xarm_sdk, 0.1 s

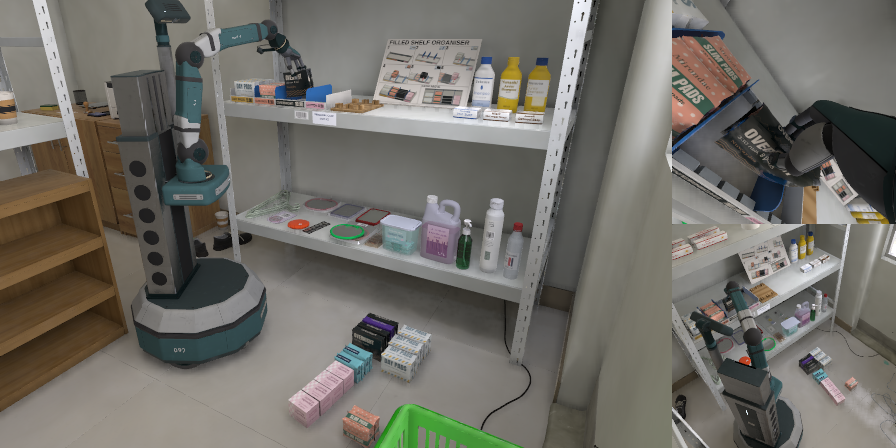R 429 377 1062, 26 -1 -96, 49 86 12, 15, tips 16 33 124, 21 63 125, 4 63 125. Base. Camera 683 -1653 1253, -4 92 -40, 100 4 -1
arm.set_servo_cartesian([429.2, 377.2, 1061.7, 172.6, 13.5, 148.6])
arm.set_gripper_position(131)
arm.move_thumb(15.7, 32.8, 123.6)
arm.move_index(20.8, 62.6, 125.0)
arm.move_middle(4.1, 62.6, 124.6)
base.move(0.0, 0.0, 0.0)

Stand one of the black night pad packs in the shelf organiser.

arm.set_servo_cartesian([421.6, 369.2, 1048.0, 172.9, 13.9, 149.3])
arm.set_gripper_position(2)
arm.move_thumb(15.4, 38.4, 122.1)
arm.move_index(20.9, 59.0, 123.9)
arm.move_middle(4.1, 61.5, 124.7)
